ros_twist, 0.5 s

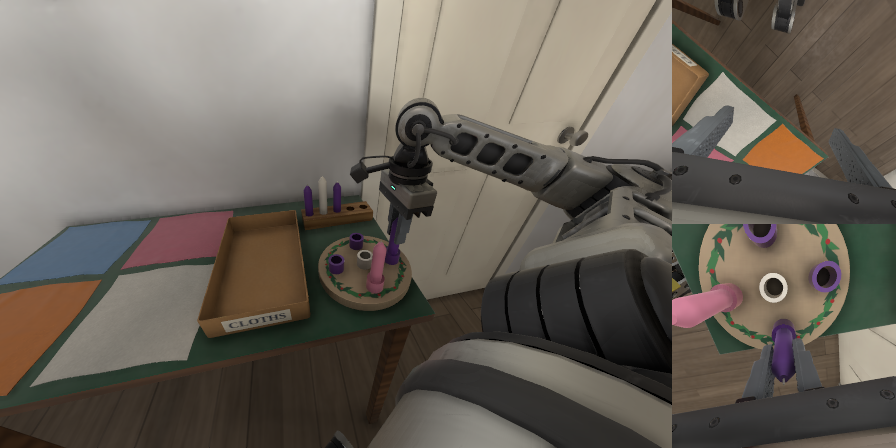R 284 -394 836, 0 0 -100, 88 -47 0, 21. L 366 170 1005, 0 0 -100, 0 100 0, 110. Base. Head -43 36. Camera 104 -59 1115, 60 -55 -58, -68 -73 0

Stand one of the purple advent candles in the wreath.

right_twist: {linear: {x: 0.000, y: 0.001, z: 0.005}, angular: {x: 0.00, y: 0.00, z: 0.00}}
right_gripper: {position: 0.046}
left_twist: {linear: {x: 0.000, y: 0.000, z: 0.000}, angular: {x: 0.00, y: 0.00, z: 0.00}}
left_gripper: {position: 0.110}
cmd_vel: {linear: {x: 0.000, y: 0.000}, angular: {z: 0.000}}
head: {pan: 0.00, tilt: 0.00}
